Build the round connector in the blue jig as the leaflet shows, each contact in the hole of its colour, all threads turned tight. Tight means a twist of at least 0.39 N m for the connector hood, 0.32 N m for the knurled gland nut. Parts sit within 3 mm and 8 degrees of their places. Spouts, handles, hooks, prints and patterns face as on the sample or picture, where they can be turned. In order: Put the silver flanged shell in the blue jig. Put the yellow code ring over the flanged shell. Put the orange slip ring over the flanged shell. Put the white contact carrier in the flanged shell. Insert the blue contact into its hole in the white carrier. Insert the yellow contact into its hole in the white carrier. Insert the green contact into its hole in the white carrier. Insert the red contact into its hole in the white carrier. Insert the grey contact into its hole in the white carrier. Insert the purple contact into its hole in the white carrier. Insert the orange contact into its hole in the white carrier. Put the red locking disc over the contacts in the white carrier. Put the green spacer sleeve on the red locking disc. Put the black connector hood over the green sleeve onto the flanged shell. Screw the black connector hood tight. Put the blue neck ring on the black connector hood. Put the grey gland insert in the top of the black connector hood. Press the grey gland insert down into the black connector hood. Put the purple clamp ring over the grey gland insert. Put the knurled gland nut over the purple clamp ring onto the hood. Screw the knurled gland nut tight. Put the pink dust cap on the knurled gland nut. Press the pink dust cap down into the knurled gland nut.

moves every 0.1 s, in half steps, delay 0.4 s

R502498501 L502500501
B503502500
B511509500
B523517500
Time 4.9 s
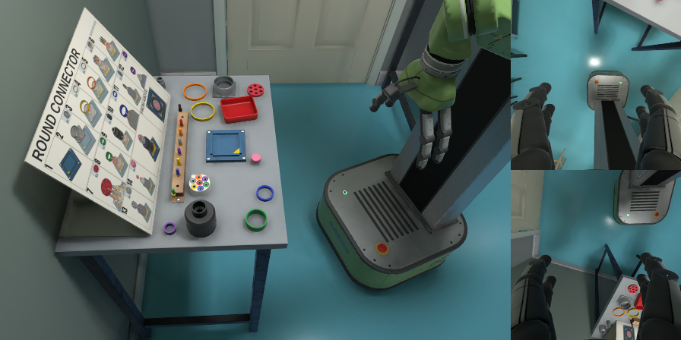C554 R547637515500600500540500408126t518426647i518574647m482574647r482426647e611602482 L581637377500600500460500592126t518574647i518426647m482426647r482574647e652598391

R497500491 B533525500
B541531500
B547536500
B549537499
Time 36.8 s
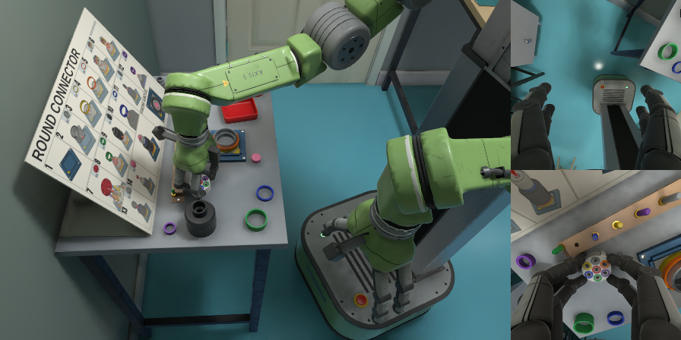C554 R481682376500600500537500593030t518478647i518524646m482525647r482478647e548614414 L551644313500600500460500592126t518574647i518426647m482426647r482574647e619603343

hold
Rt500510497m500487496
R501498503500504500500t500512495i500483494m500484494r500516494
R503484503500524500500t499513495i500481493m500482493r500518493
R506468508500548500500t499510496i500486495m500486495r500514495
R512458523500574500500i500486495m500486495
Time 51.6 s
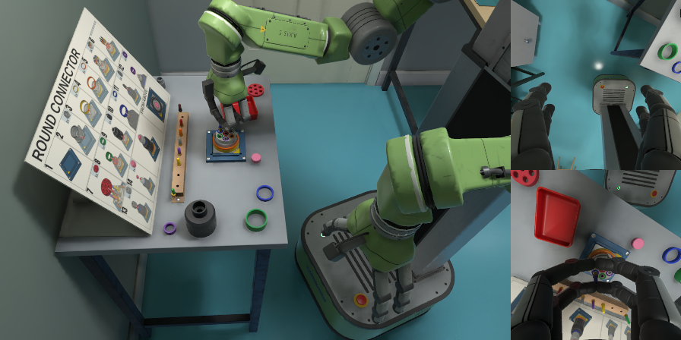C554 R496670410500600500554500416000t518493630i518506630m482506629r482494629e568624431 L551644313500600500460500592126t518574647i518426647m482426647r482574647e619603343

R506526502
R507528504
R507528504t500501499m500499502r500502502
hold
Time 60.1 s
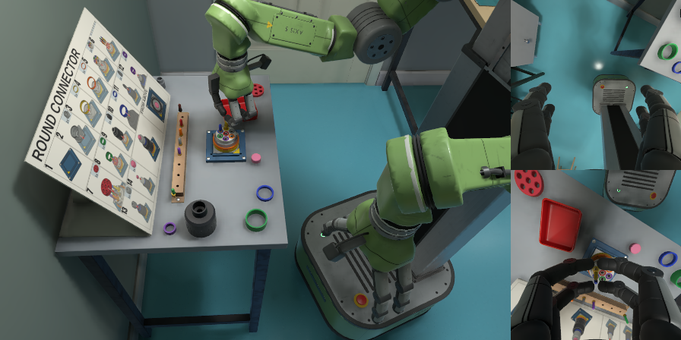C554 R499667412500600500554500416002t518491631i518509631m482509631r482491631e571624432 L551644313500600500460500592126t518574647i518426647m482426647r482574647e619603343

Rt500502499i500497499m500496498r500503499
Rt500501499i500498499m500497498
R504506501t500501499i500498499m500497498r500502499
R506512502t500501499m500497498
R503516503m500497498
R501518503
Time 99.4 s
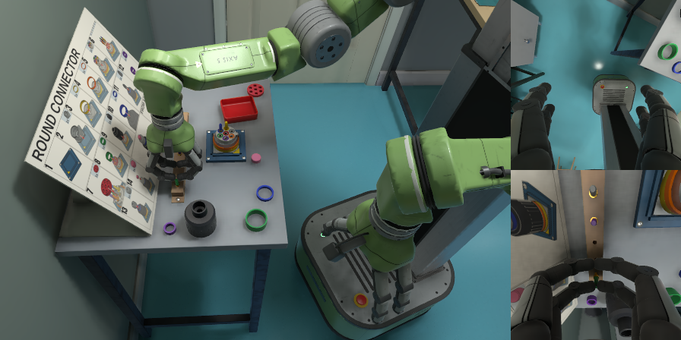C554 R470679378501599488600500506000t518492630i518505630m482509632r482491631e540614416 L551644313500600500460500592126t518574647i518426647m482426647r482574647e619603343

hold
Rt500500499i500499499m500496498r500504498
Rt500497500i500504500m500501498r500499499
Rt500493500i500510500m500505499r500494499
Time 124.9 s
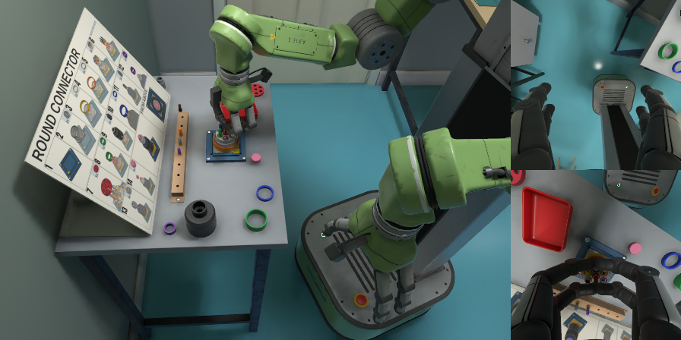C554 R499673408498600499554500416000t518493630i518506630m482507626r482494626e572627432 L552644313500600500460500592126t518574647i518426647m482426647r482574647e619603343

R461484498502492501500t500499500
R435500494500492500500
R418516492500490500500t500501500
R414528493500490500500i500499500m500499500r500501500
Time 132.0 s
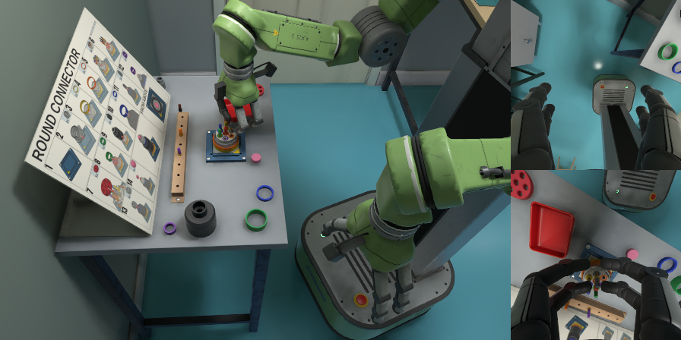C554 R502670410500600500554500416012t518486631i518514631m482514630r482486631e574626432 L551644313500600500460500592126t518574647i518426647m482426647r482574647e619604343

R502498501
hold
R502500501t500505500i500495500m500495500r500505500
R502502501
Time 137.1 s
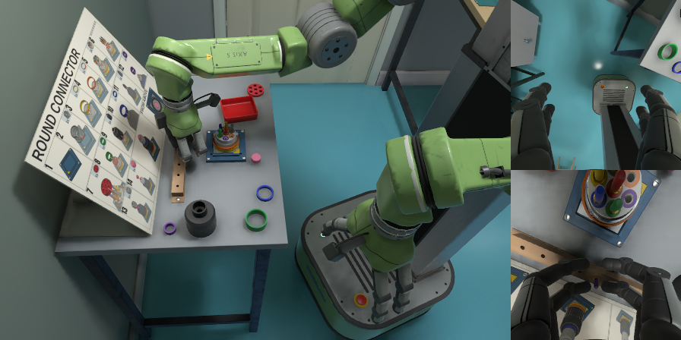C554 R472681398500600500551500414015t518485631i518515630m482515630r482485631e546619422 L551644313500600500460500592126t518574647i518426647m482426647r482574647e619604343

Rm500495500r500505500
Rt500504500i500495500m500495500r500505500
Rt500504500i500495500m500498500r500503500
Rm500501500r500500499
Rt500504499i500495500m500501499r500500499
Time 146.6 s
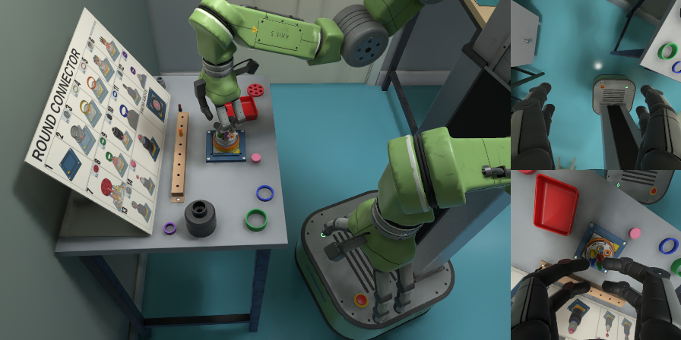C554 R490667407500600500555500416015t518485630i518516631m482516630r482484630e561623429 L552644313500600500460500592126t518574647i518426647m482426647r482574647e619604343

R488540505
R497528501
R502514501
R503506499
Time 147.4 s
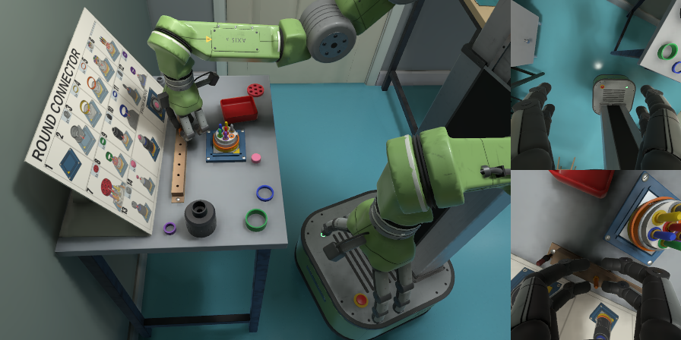C554 R471681413501600500557500418014t518485630i518515631m482515630r482485630e547621428 L551644313500600500460500592126t518574647i518426647m482426647r482574647e619604343

R504498501
Ri500495500
Rt500503500i500495500m500495500r500505500
Rt500503500i500495500m500495500r500505500
Rt500503500i500495500m500501500r500499500
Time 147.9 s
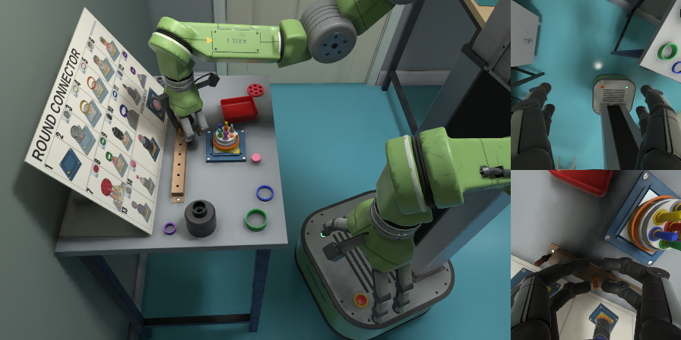C554 R471682413500600500557500418012t518486630i518514631m482515630r482485630e547621428 L551644313500600500460500592126t518574647i518426647m482426647r482574647e619604343

Rt500504501i500496500m500501500r500499500
Rt500504500m500501499r500499499
Rt500499500i500499499m500499499r500502499
Rt500500498i500496497m500496498r500504498
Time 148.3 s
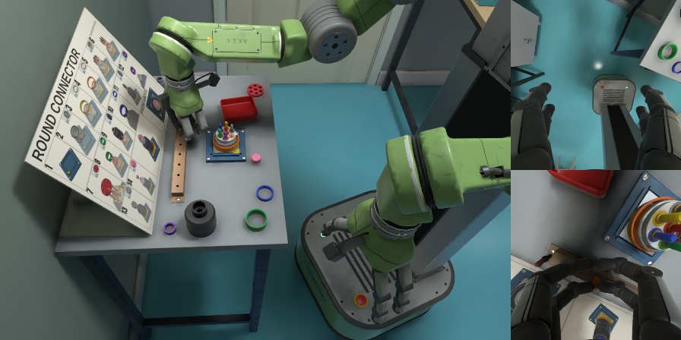C554 R472681413500600500557500418002t518491630i518508631m482510631r482490631e547621428 L551644313500600500460500592126t518574647i518426647m482426647r482574647e619604343

hold
Rt500503498i500495497m500494498r500505498
Rt500502499i500497498m500496498r500504498
Ri500497499
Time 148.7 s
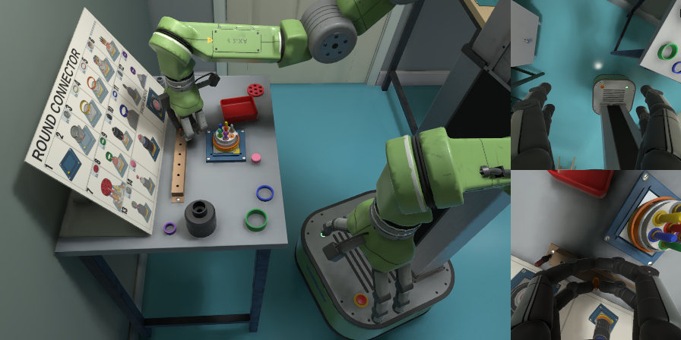C554 R472682413500600500557500418000t518492631i518506631m482511631r482489631e547621428 L551644313500600500460500592126t518574647i518426647m482426647r482574647e619604343

hold
R502488501m500497499
R502472501
R511456497
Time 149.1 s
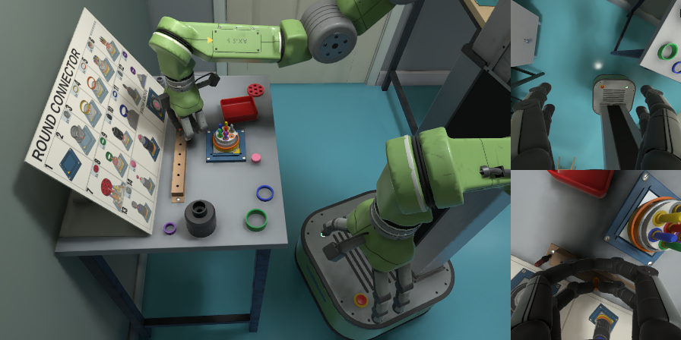C554 R472681413500600500557500418000t518492630i518505630m482509630r482490630e547621428 L551644313500600500460500592126t518574647i518426647m482426647r482574647e619604343

R523444495
R547442490500502500500
R571446487
R585452484
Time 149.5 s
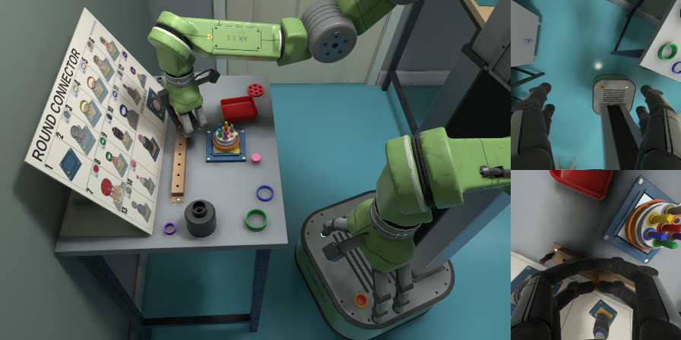C554 R472678413500600500557500418000t518492630i518505631m482510631r482490630e547621428 L551644313500600500460500592126t518574647i518426647m482426647r482574647e619604343

R590458481499502497500
R583474483t500501499
R572490486
R549514491501502498500i500498498
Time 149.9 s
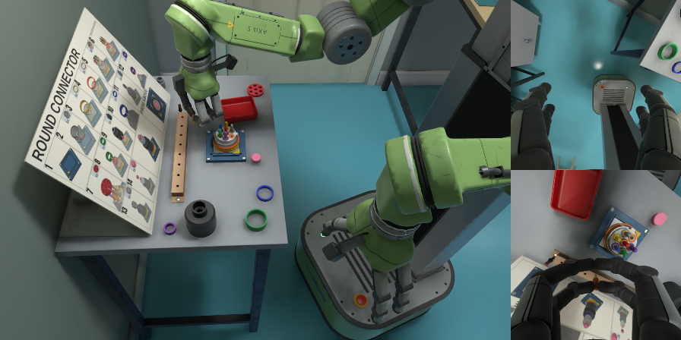C554 R483666410499600500556501417000t518492630i518505631m482510631r482490630e555622428 L551644313500600500460500592126t518574647i518426647m482426647r482574647e619604343

R529536495
R513540498
R504530499
R503516499
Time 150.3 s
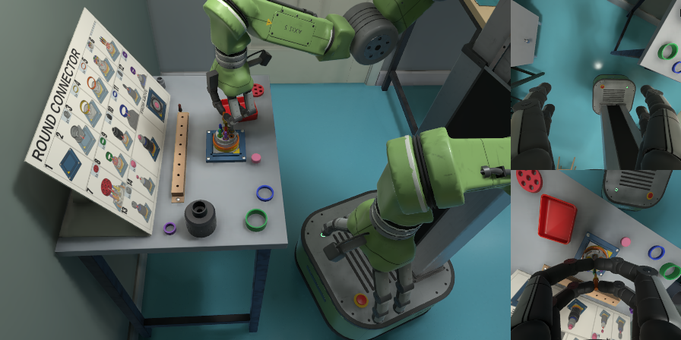C554 R500661407499600500555500416000t518492630i518505630m482510631r482490630e568623430 L552644313500600500460500592126t518574647i518426647m482426647r482574647e619604343

R504506501
R502500501
R502500501
hold
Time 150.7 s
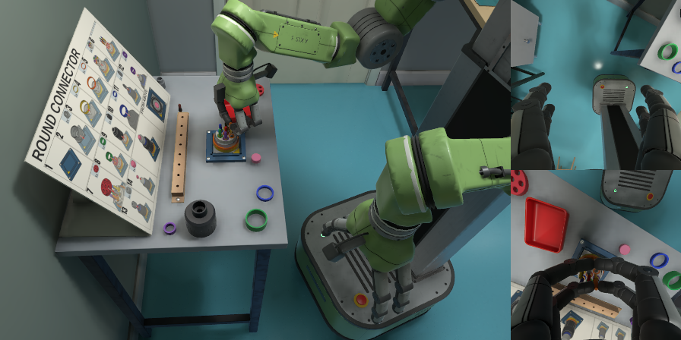C554 R502669406500600500554500416000t518492630i518505630m482510631r482490630e572626431 L551644313500600500460500592126t518574647i518426647m482426647r482574647e619604343

hold
R502504501
R504508501
R504508499
R502510501
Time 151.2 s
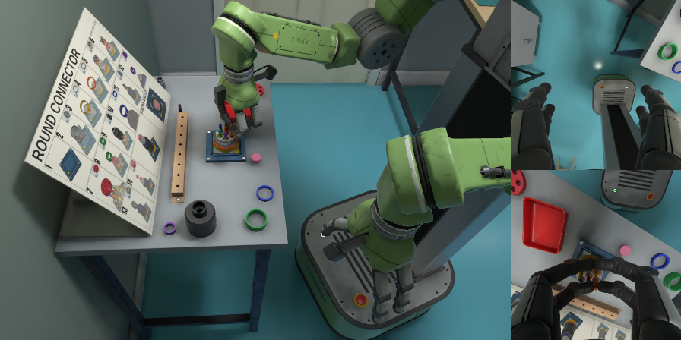C554 R502669406500600500554500416000t518492630i518505630m482510631r482490630e572627431 L551644313500600500460500592126t518574647i518426647m482426647r482574647e619604343

R502510501
R503508503
Rr500503499
R502504501
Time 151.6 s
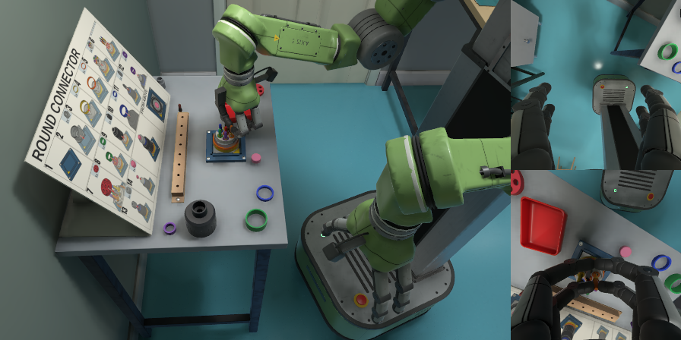C554 R502671406500600500554500416000t518492630i518505630m482510631r482490630e573627431 L551644313500600500460500592126t518574647i518426647m482426647r482574647e619604343

hold
hold
R502502501
Rt500499500i500501500m500498499r500501501
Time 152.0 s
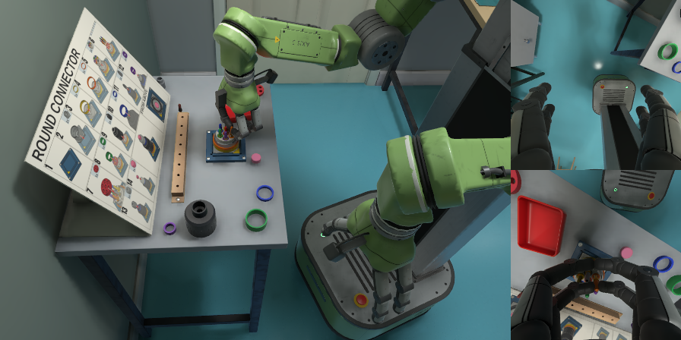C554 R502672406500600500554500416000t518492630i518505630m482510631r482491629e573628431 L552644313500600500460500592126t518574647i518426647m482426647r482574647e619604343

R502500501t500496500i500506500m500502499r500497501
R502498501t500494501i500509501m500504500r500495502
R501492503m500504500r500494501
R501482503
R500474500t500499500
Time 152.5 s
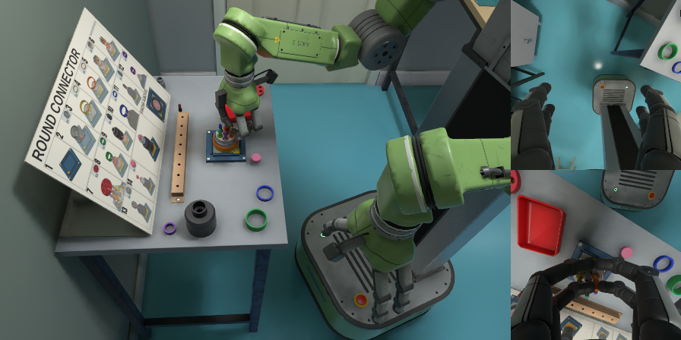C554 R502672406500600500554500416000t518491630i518506630m482510631r482491629e573628431 L551644313500600500460500592126t518574647i518426647m482426647r482574647e619604343

R499474497r500499500
R501484498
hold
R502498501r500501500
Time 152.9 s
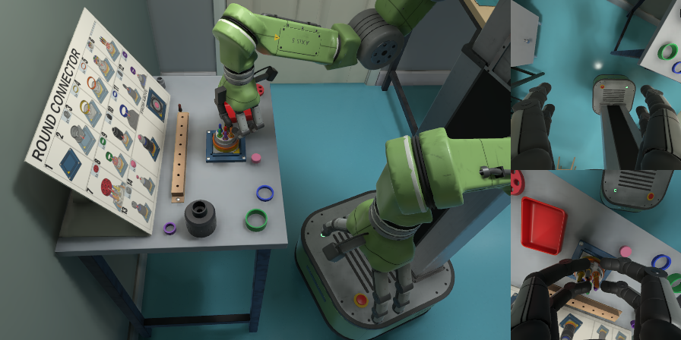C554 R502670406500600500554500416012t518486631i518514631m482514631r482485631e573627431 L551644313500600500460500592126t518574647i518426647m482426647r482574647e619604343

hold
Rt500503500i500497500m500497500r500503500
R502500501t500505500i500494500m500495500r500505500
Rm500495500r500505500
R500500500t500504500i500494500m500495500r500505500
Rt500504500i500494499m500495500r500505500
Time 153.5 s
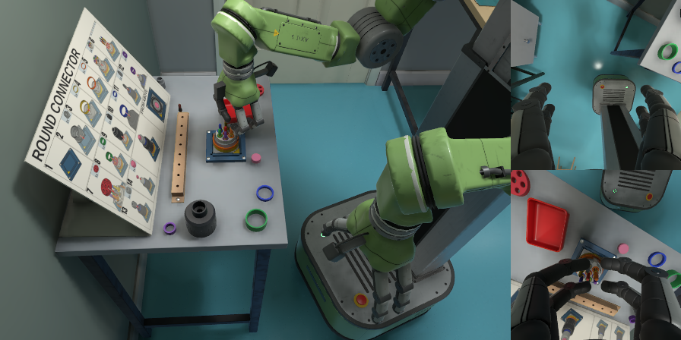C554 R502667406500600500554500416013t518486631i518514631m482514631r482485631e572626431 L551644313500600500460500592126t518574647i518426647m482426647r482574647e619604343

R502500501m500495500r500505500
Rt500504500m500496500r500504500
Rt500501498i500497498m500497498r500503498
Rt500502498i500495497m500496497r500504497
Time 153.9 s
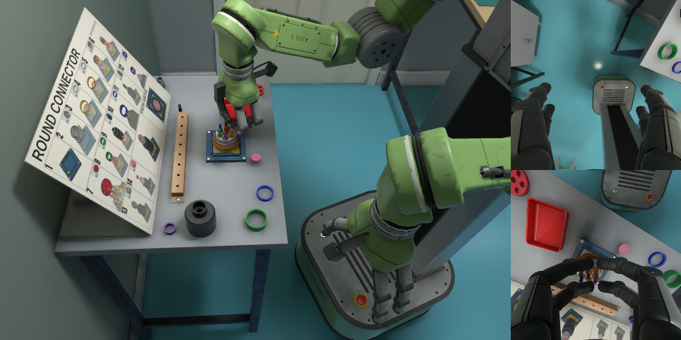C554 R502667406500600500554500416002t518491631i518508631m482510631r482490631e572626431 L551644313500600500460500592126t518574647i518426647m482426647r482574647e619604343

R502500501t500502498
Ri500495498m500496498r500504498
R502500501
R504504499
R506510500
R503514503t500502499i500496498
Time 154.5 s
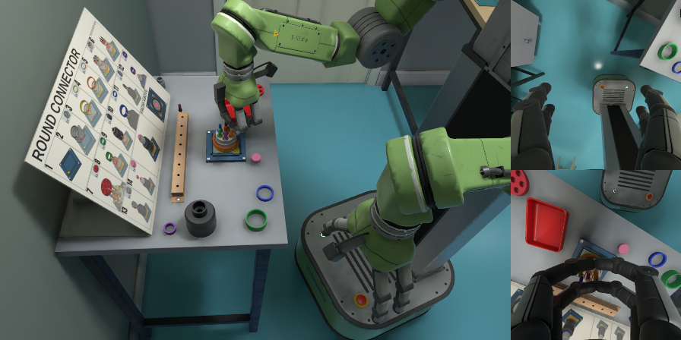C554 R502667406500600500554500416000t518493630i518505631m482506631r482494630e572626431 L551644313500600500460500592126t518574647i518426647m482426647r482574647e619604343

R501516504r500503498
R503520505i500497498
R503522503m500497499
R503522503t500501499
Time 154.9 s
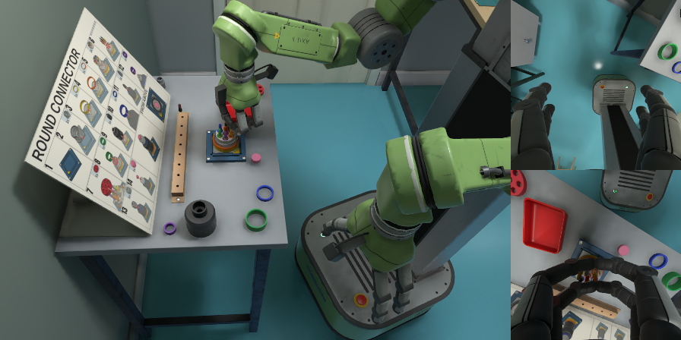C554 R502669406500600500554500416000t518493630i518505631m482506631r482494630e572626431 L551644313500600500460500592126t518574647i518426647m482426647r482574647e619604343

R505524504
R505528504m500498501r500502501
R507530504m500498501
hold
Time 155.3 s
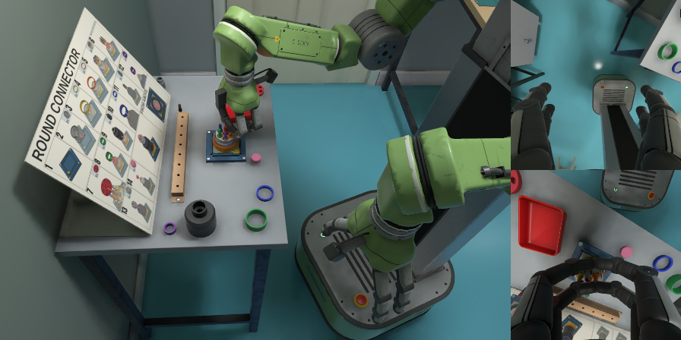C554 R502672406499600500554500416000t518493631i518505631m482506629r482494629e573627431 L552644313500600500460500592126t518574647i518426647m482426647r482574647e619604343

hold
R505516504
R504502501
R502480501m500498502r500502502
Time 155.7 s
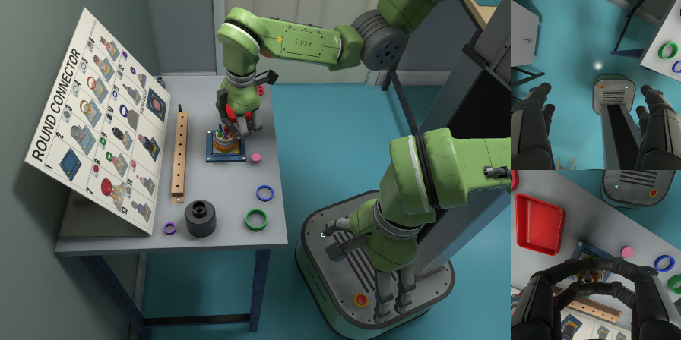C554 R502673406497600499554500416000t518492630i518505631m482506627r482493627e574628432 L552644313500600500460500592126t518574647i518426647m482426647r482574647e619604343

R500462500i500498498
R500460500
R504472501
R504484499t500501499
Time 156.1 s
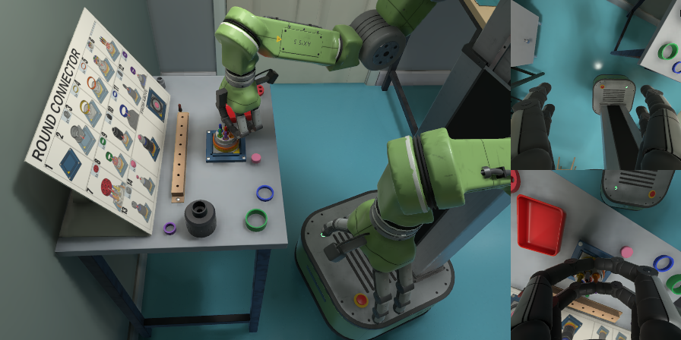C554 R502672406499600499554500416000t518492630i518505631m482506629r482494629e574628432 L551644313500600500460500592126t518574647i518426647m482426647r482574647e619604343

hold
R500498500
hold
Ri500498499
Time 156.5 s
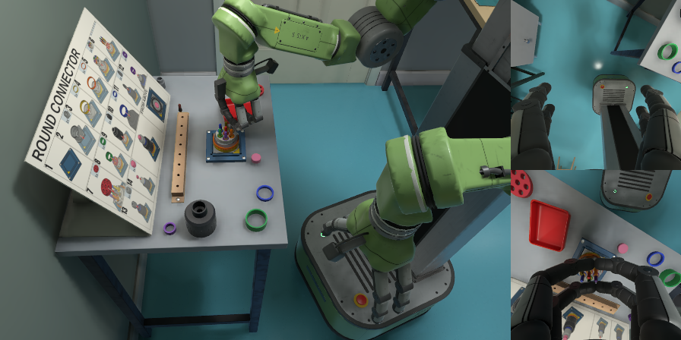C554 R502665406500600500554500416000t518492630i518505630m482506630r482493630e572626431 L551644313500600500460500592126t518574647i518426647m482426647r482574647e619604343

Rt500494506i500506506m500504504r500496504
Rt500475516i500528518m500527518r500473518
Rt500451519i500549519m500546520r500453520
Rt500446511i500561510m500558512r500442512
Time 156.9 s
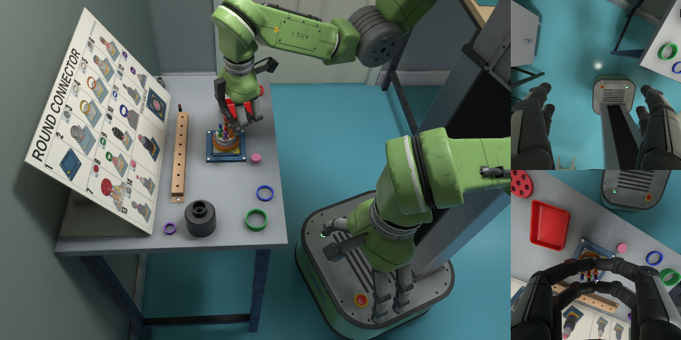C554 R502665406500600500554500416000t518492630i518505630m482506630r482493630e571625431 L551644313500600500460500592126t518574647i518426647m482426647r482574647e619604343

Rt500458501i500543500
Ri500524497m500524497r500476497
Rt500491498i500510497m500512497r500488497
Rr500494498
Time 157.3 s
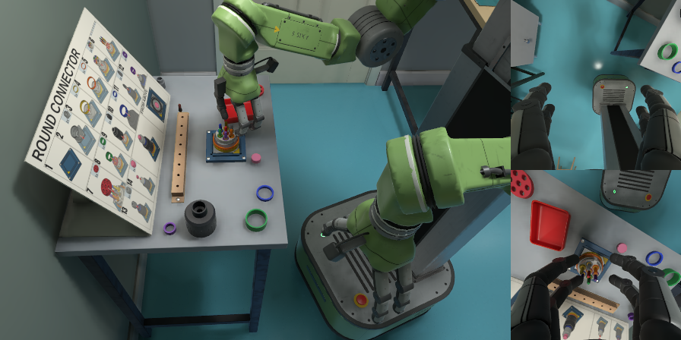C554 R502665406500600500554500416065t518458649i518538650m482538649r482461649e571625431 L551644313500600500460500592126t518574647i518426647m482426647r482574647e619604343

R503500503t500505500i500499500m500500499r500500499
R506502515t500513499i500492499m500492499r500508499
R507504530500496500500i500489500m500489500r500511500
R512510552500492500500t500510499i500490499m500490499r500511499
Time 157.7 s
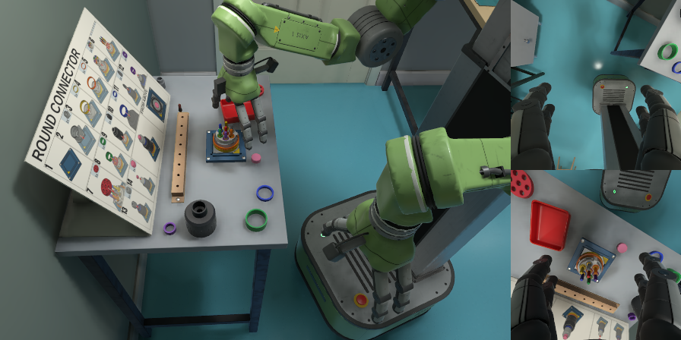C554 R502665406500600500554500416126t518426647i518573647m482572648r482427648e571625431 L551644313500600500460500592126t518574647i518426647m482426647r482574647e619604343

R516514573499490502500t500506500i500489500m500489500r500511500
R522518587500490500500t500505501i500489500m500489500r500511500
R522518593502492501500t500504500i500488500m500489500r500512500
R522518595502492501500t500505500i500489500m500489500r500511500
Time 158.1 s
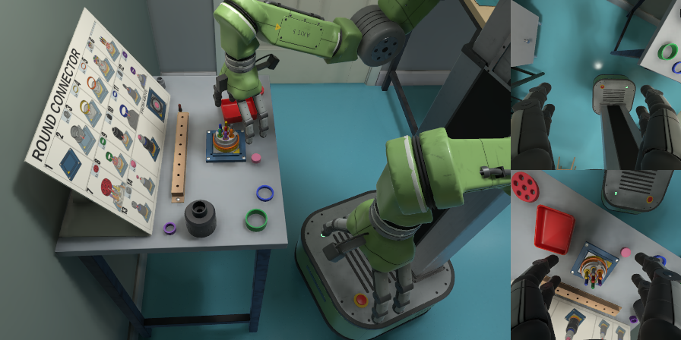C554 R503665411500600500556500417110t518438646i518564647m482564647r482436647e573625432 L551644313500600500460500592126t518574647i518426647m482426647r482574647e619604343

R522518595502490501500t500506500i500489500m500489500r500511500
R522520593502490501500t500507500i500488500m500489500r500512500
R522524589502490501500t500508500i500488500m500489500r500512500
R518528573502490501500t500509500i500488500m500488500r500512500
